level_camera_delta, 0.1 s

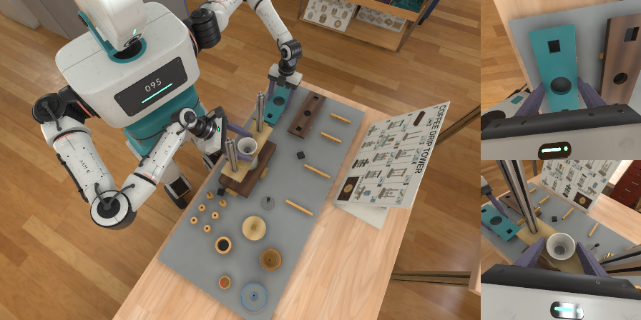R -8 780 395, 70 71 0, 0 0 -100, 82. L 132 933 700, -9 99 -15, 87 0 -50, 79. Base. Camera 970, -4 91 40, 100 5 0

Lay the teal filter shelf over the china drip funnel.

R492491500 L498489499499501501490 B500500500
